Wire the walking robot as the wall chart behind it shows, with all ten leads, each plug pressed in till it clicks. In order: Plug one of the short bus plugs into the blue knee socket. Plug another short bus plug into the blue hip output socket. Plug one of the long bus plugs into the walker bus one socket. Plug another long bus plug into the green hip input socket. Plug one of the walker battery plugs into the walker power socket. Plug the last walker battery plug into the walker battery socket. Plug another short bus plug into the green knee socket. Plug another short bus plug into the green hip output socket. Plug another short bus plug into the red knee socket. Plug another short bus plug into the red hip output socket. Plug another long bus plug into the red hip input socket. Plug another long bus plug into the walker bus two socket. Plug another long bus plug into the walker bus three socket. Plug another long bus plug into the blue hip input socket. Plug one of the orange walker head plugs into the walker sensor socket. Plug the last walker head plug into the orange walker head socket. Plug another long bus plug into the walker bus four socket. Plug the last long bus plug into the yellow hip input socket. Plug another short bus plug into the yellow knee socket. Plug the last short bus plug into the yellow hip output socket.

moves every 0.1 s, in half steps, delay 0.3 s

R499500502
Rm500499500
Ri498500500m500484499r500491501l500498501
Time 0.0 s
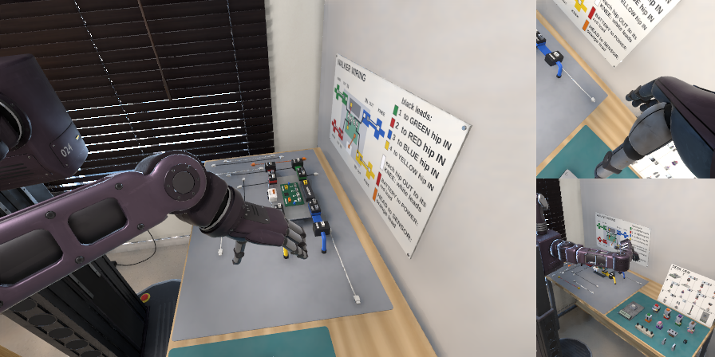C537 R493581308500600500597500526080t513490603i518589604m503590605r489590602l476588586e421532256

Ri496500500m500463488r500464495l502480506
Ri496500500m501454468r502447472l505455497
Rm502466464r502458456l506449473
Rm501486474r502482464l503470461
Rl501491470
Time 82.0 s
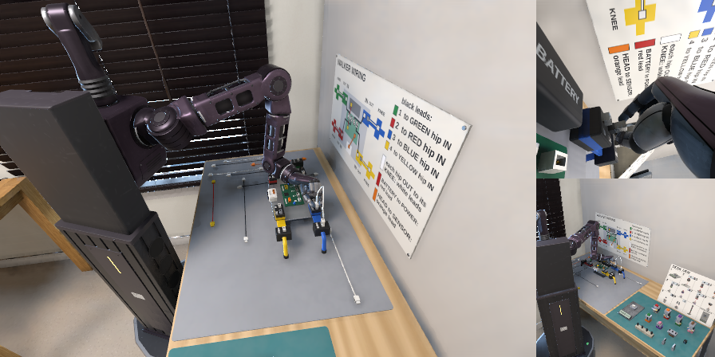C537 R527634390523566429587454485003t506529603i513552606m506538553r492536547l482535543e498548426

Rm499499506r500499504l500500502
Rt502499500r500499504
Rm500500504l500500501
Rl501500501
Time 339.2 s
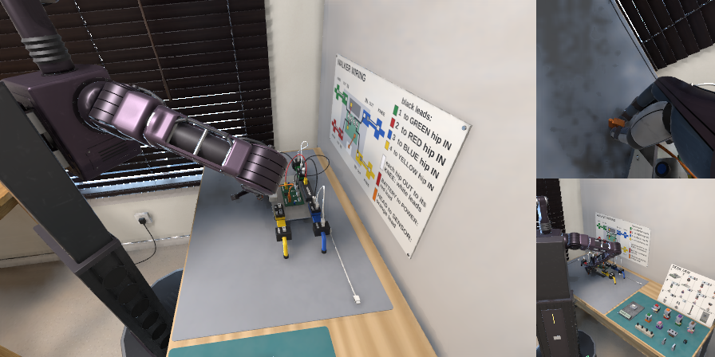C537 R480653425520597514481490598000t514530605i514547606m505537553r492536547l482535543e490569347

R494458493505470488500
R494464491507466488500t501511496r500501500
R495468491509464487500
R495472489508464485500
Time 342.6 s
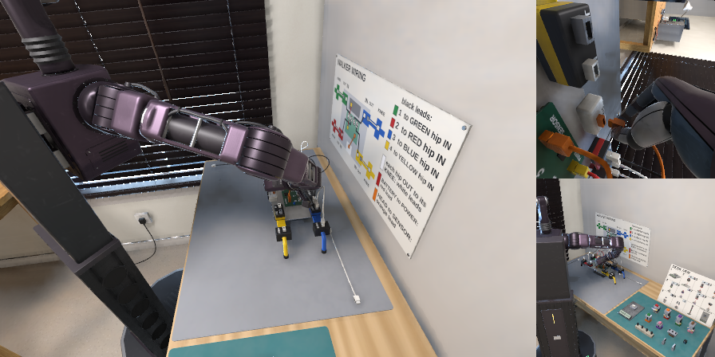C537 R493632413493562578400499492000t514530604i514547606m505537553r492536547l482535543e492557343

Re496516485
Re498520484
Re495524481
Re495526481
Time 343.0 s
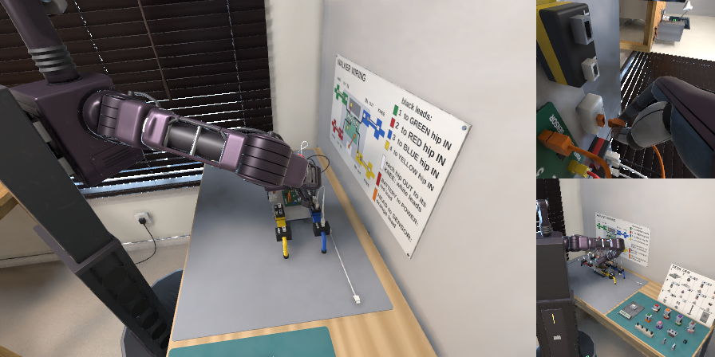C537 R493632413494563578400499493000t514530604i514547606m505537553r492536547l482535543e492560340

R498498501e495526481
Re493528483
Re493530483
Re494530485
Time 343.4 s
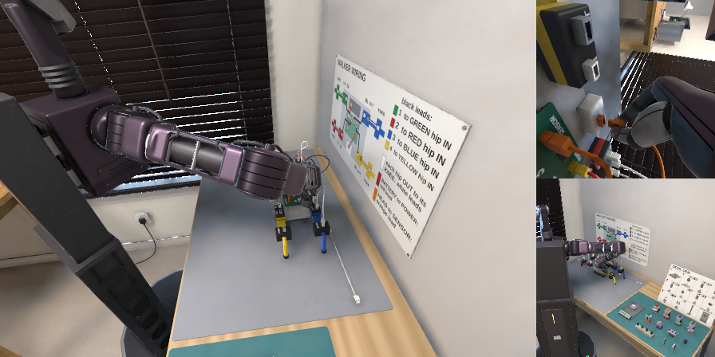C537 R493632413494562578400499493000t514530604i514547606m505537553r492536547l482535543e491565336

Re494530485
Re494532485
Rt503511496i501488495e494532487
R498500501e495528491
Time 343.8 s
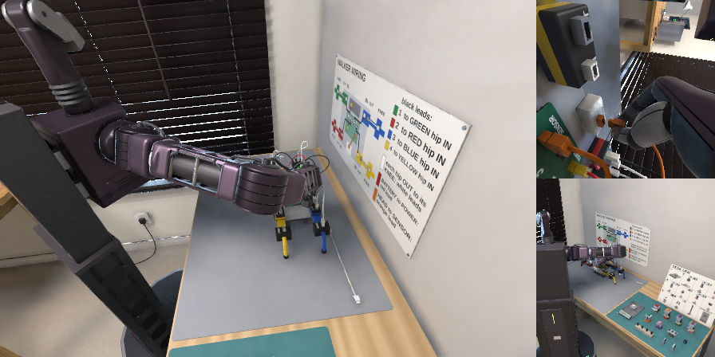C537 R493632413494563578400499493000t514530604i514547606m505537553r492536547l482535543e489571333

Re496522493
Re497516495
hold
R499502502t500511497i502489496e500508500
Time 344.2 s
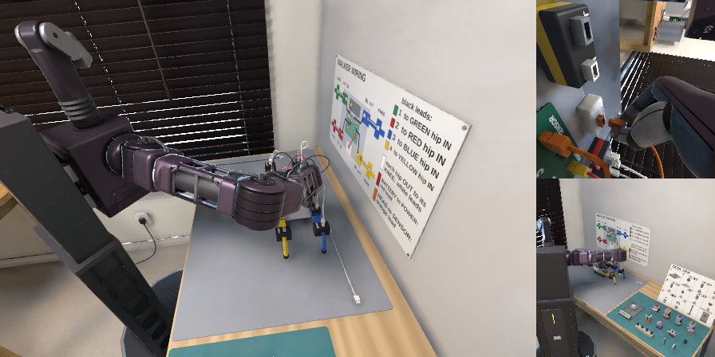C537 R493632413494563578400499493000t515530604i513546606m505537553r492536547l482535543e488577330

hold
hold
hold
R498500501
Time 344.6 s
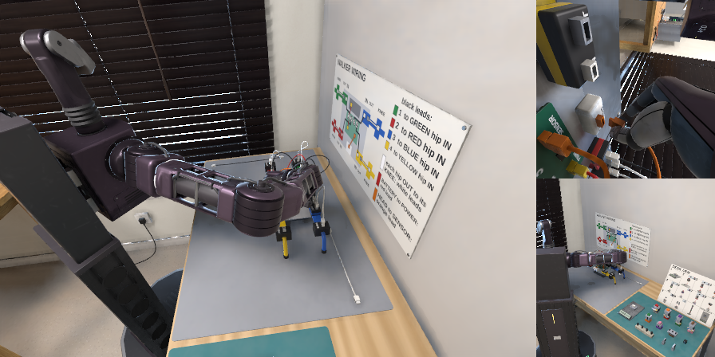C537 R493632413494562578400499492000t515530605i514546606m505537553r492536547l482535543e488579330

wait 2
R498502501501498498500
R498504501504496493500
R500504500506494490500
R499504498506496490500
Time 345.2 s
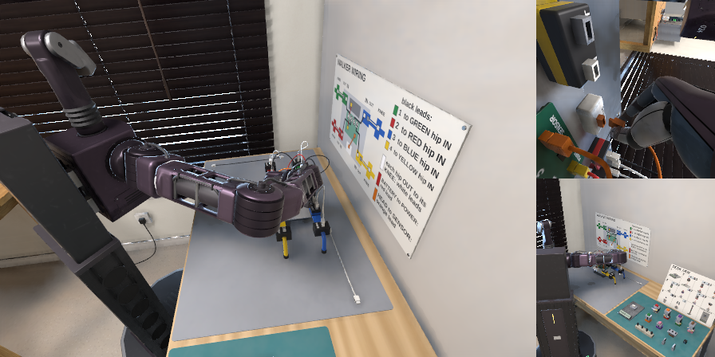C537 R493632413493562578400499492000t514530605i514547606m505537553r492536547l482535543e488579330

R500504500504498493500
R498502501
hold
hold
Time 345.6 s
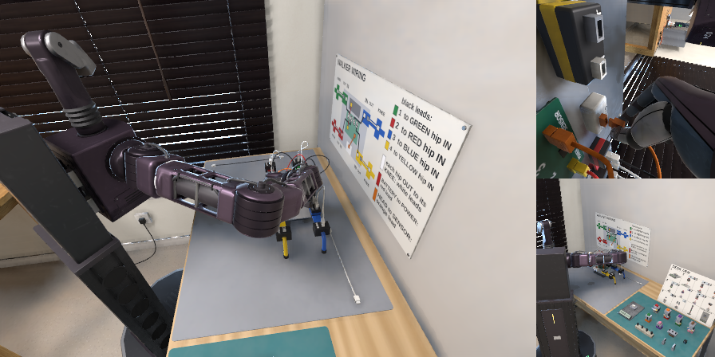C537 R493633413495560580401505489000t514530605i514547606m505537553r492536547l482535543e488578330

R498500501
R498502501501500502500t500511496
R501506502498502509500
R501508502498506517500
R501510502498508523500
R500508500498510525500
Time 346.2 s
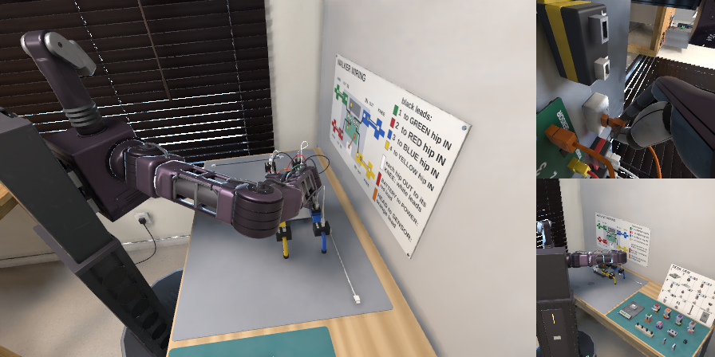C537 R493633413495559580401505489000t514530605i514547606m505537553r492536547l482535543e488579330

R500506500498506517500
hold
hold
hold
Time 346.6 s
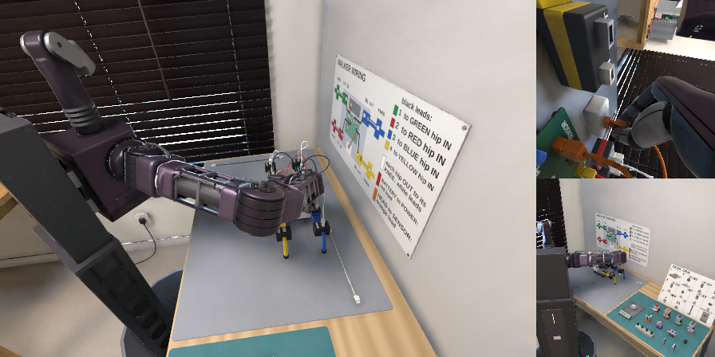C537 R493634413490559580401489495000t511531604i514547606m505537553r492536547l482535543e489580332

R501506502498504509500
R501508502496508518500t505511497i502488495
R500508500498506515500
hold
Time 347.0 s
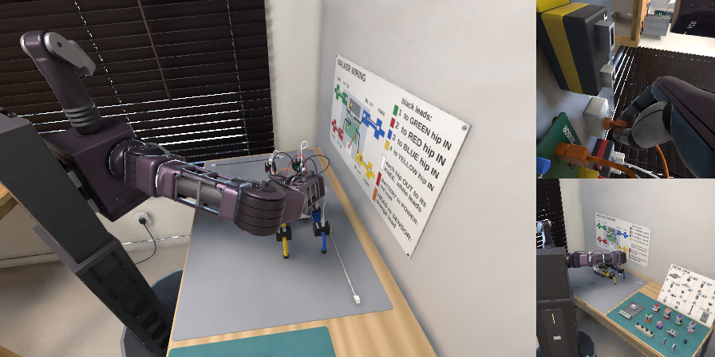C537 R493634413489559580401488495000t511531604i514547606m505537553r492536547l482535543e489580332

hold
hold
R498502499499496490500
R498498499499494482500
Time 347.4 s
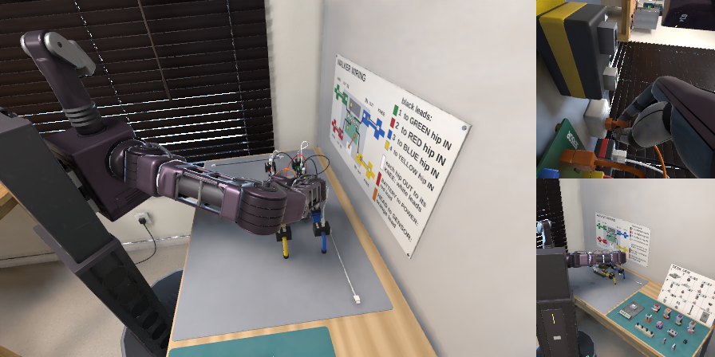C537 R494635413487558580402480499000t510531604i513547606m505537553r492536547l482535543e489581333

R498494499502490475500t507510497
R498492499502490470500
R498492501503490472500
R496492501502492477500
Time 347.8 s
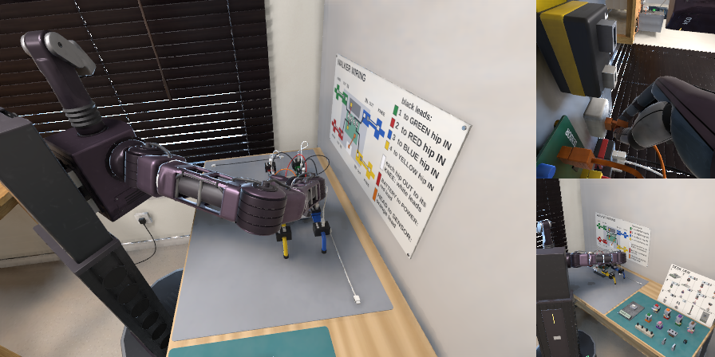C537 R493634413489559580401487496000t511531604i513547606m505537553r492536547l482535543e489580332

R497494503500494485500t501511496i502489496
hold
Rt499511496
hold
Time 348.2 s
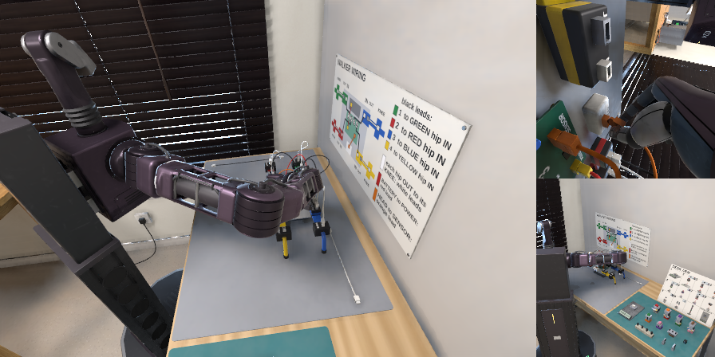C537 R493633413495559581401505490000t516530605i513547605m505537553r492536547l482535543e488579330

hold
R498500499507496494500
R498500499511492489500
R498502499513490486500
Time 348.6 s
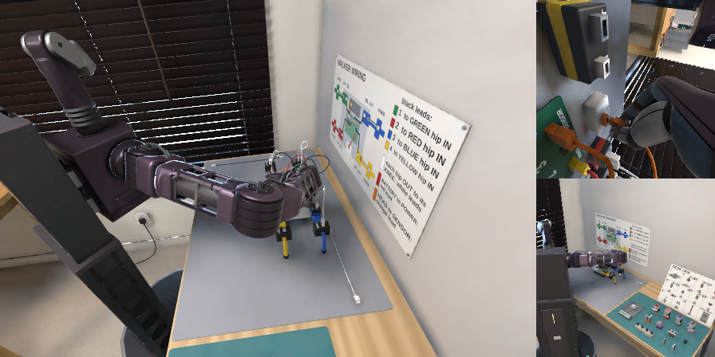C537 R493633413495559580401506489000t515530605i514547606m505537553r492536547l482535543e488579330

R500502500513490488500
Rt499511497i502488496
R498500501503498497500
hold
